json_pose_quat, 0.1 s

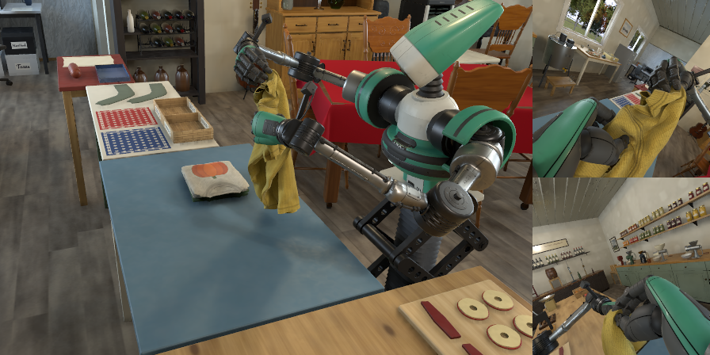R 520 -86 1290, -31 86 -40, 82 46 36, 0, tips 14 47 121, 23 57 125, 4 55 124, -12 51 122, -28 54 109. L 536 -7 1186, -50 -79 -36, -82 56 -9, 0, tips 17 -46 121, 19 -62 126, 4 -59 125, -12 -52 121, -27 -55 109. Base. Camera 989 1004 1596, -36 -81 -46, -92 38 4
{"right": {"position": [0.520, -0.086, 1.290], "rotation": [0.378, -0.337, -0.765, -0.399], "gripper": 0.000, "thumb": [0.014, 0.047, 0.121], "index": [0.023, 0.057, 0.125], "middle": [0.004, 0.055, 0.124], "ring": [-0.012, 0.051, 0.122], "little": [-0.028, 0.054, 0.109]}, "left": {"position": [0.536, -0.007, 1.186], "rotation": [0.481, 0.361, -0.741, 0.298], "gripper": 0.000, "thumb": [0.017, -0.046, 0.121], "index": [0.019, -0.062, 0.126], "middle": [0.004, -0.059, 0.125], "ring": [-0.012, -0.052, 0.121], "little": [-0.027, -0.055, 0.109]}, "base": [0.000, 0.000, 0.000]}

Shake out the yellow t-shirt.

{"right": {"thumb": [0.021, 0.078, 0.101], "index": [0.020, 0.035, 0.115], "middle": [0.004, 0.047, 0.120]}, "left": {"position": [0.534, 0.008, 1.205], "rotation": [0.428, 0.389, -0.757, 0.304], "thumb": [0.021, -0.077, 0.102], "index": [0.020, -0.035, 0.115], "middle": [0.005, -0.047, 0.120], "ring": [-0.012, -0.053, 0.121]}}
